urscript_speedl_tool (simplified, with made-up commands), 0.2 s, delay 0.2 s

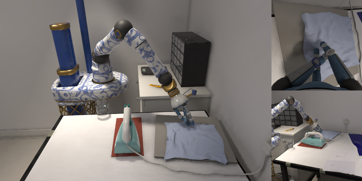R 261 567 777, 48 76 -44, -67 -1 -74, 31, tips 0 34 130, 13 13 156, -15 8 155. Camera 618, -2 45 90, 100 4 0

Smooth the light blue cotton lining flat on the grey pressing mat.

speedl(in_tool([-0.004, -0.004, 0.005, 0.00, 0.00, 0.00]), a=5)
rq_move(200)
set_thumb([0.000, 0.000, 0.000])
set_index([0.000, 0.000, 0.000])
set_middle([0.000, 0.000, 0.000])
